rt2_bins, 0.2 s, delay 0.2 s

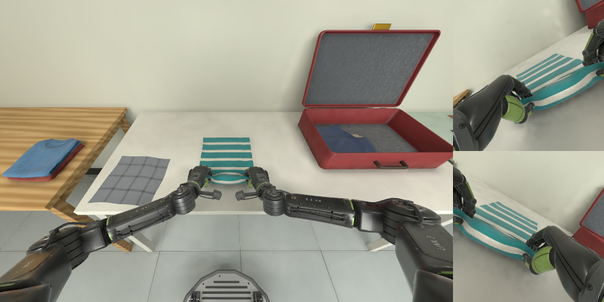R 504 -94 27, 39 20 -90, 92 -1 39, 7, tips 18 42 121, 22 63 125, 4 63 125, -13 60 122, -28 61 110. L 509 78 29, 39 -21 -90, -92 1 -40, 7, tips 17 -42 121, 21 -63 125, 4 -64 125, -13 -62 122, -28 -63 110. Base. Head 0 46. Camera 102 0 625, 70 0 -72, 0 -100 0

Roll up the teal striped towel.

0 128 128 128 128 128 127 255 128 128 128 128 128 128 128 128 128 128 128 128 128 128 128 128 128 128 128 128 128 255 129 127 128 128 130 128 128 129 129 127 129 127 128 129 128 128 128 128 128 128
